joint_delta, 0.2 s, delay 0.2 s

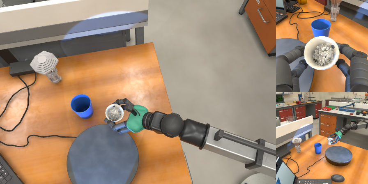R joints -13 133 126 -2 -30 93, 978 211 115, 85 18 -50, 21 -98 0, 47, tips 19 -34 146, 18 29 147, -18 26 146, -18 -27 147. Torso joints 664. Camera 738 399 946, 24 -34 -91, -83 -56 -1

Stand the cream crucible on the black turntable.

R437499499514489490485t500512498i500480495m500481495r500519495
